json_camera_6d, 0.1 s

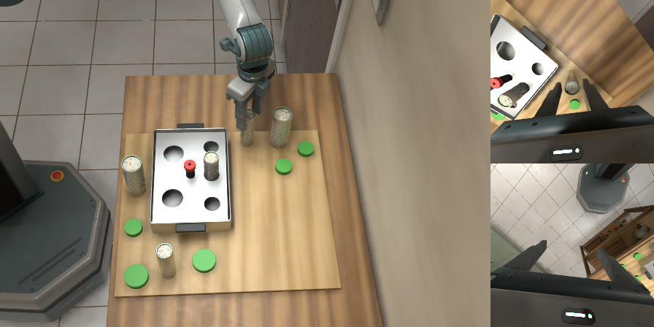R -654 180 956, -4 53 85, 73 -56 39, 128. L 9 -117 1409, -3 53 84, 60 -67 45, 54. Base. Camera 1252, 4 -53 -85
{"right": {"position": [-0.654, 0.180, 0.956], "rotation": [-0.683, -0.633, 0.363, 0.729, -0.563, 0.390], "gripper": 0.128}, "left": {"position": [0.009, -0.117, 1.409], "rotation": [-0.801, -0.520, 0.297, 0.598, -0.667, 0.445], "gripper": 0.054}, "base": [0.000, 0.000, 0.000]}

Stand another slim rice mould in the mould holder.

{"right": {"position": [-0.655, 0.180, 0.956], "rotation": [-0.683, -0.634, 0.362, 0.729, -0.563, 0.390], "gripper": 0.128}, "left": {"position": [0.009, -0.111, 1.418], "rotation": [-0.801, -0.518, 0.299, 0.598, -0.667, 0.445], "gripper": 0.054}, "base": [0.000, 0.000, 0.000]}
